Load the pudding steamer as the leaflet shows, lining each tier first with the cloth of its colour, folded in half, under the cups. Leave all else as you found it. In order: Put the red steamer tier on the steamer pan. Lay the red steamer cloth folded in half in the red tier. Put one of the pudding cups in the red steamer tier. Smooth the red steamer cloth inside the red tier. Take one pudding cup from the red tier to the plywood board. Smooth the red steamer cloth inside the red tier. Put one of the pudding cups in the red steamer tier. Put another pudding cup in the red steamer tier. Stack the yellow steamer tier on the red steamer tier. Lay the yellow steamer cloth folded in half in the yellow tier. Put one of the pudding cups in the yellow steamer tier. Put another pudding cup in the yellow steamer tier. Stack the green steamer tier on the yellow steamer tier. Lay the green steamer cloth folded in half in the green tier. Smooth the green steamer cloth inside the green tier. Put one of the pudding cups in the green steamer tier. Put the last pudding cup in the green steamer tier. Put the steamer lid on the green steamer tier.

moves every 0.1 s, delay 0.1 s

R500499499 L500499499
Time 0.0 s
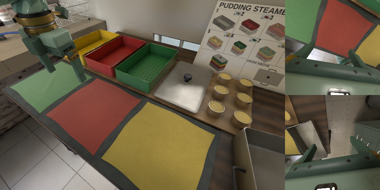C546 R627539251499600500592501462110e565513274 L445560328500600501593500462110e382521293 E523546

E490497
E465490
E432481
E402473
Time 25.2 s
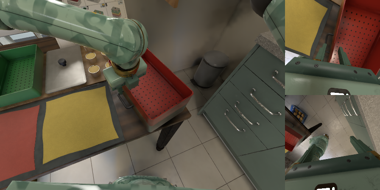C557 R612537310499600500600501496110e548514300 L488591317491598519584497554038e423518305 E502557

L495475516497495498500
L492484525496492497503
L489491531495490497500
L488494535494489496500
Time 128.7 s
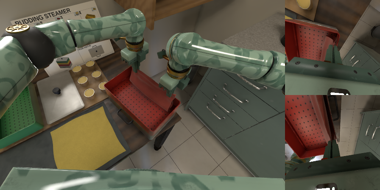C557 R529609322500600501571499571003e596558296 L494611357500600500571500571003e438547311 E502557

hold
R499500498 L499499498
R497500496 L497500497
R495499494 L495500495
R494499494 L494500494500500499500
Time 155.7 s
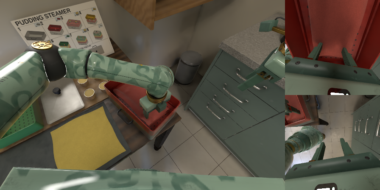C557 R583581314488598513573500568050e636541253 L514628311500600500583500556064e443556309 E502557

L501499500
L500493500
L500486500
L498479500499501500500
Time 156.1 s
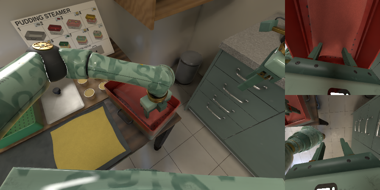C557 R583581314488598513573500568050e636541253 L514627311500600500583500556064e443556309 E502557

L495473500498501499500
L492471501497501498500
L490472502497501498500
L490475502497502499500
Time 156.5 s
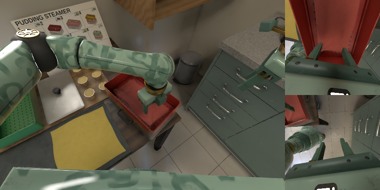C557 R583581314488598513573500568050e636541253 L512616311502600498583500555064e439549311 E502557

L492478501497502499500
L494483501497501499500
L495488501498500499500
hold
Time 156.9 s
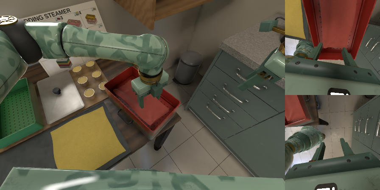C557 R583581314488598513573500568050e636541253 L509606312504600493585500553064e434543311 E502557

hold
hold
L500499499
L498499500
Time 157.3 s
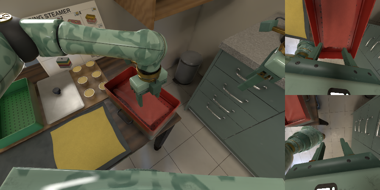C557 R583581314488598513573500568050e636541253 L508605312505600493584500554064e433542311 E502557

L491499503e491504499
L482499507499500500500
L470500511499500499500
L462499513499500499500
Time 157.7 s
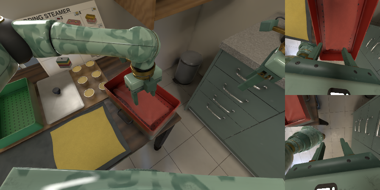C557 R583581313488598513573500568050e636541253 L502604314505600492585500553064e429543311 E502557

L459499514498500499500
L459499515
L459499515498500500500
L459498515498500499500
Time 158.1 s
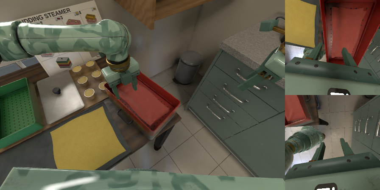C557 R583581313488598513573500568050e636541253 L484604321507599490585500553064e413543306 E502557

L458499515
L458499514499500500500e473504484
L459499515498500500500
L459499515
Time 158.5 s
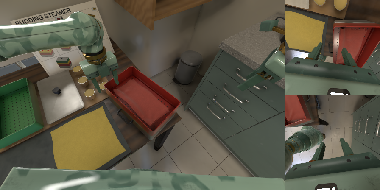C557 R583581314488598513573500568050e636541253 L465604328508599488585500553064e399544299 E502557

L460501515499500499500
L462504514499500499500
L467512512499500500500
L472519512
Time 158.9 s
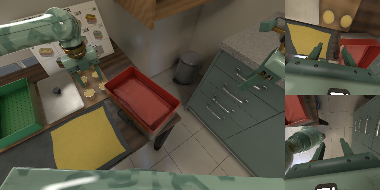C557 R583581314488598513573500568050e636541253 L448605335509599486585500553064e391545293 E502557

L476528511500500500500
L481534509
L484534507
L487530507
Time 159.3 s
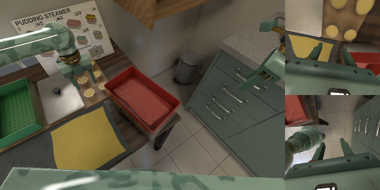C557 R583581314488598513573500568050e636541253 L438618339510598485585500553064e389550291 E502557

L491524505
L493517503
L496508502
hold
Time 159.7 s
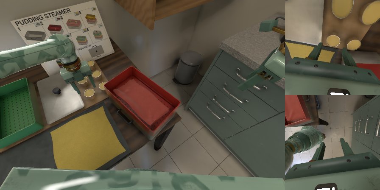C557 R583581314488598513573500568050e636541253 L434628341509598485585500553064e390556290 E502557

hold
L500503499
L500507499
L500510500
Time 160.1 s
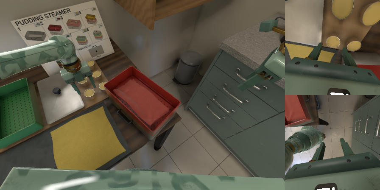C557 R583581314488598513573500568050e636541253 L434629341509598485585500553064e390556290 E502557

L500513500
L501515499
L500514499
L499513500
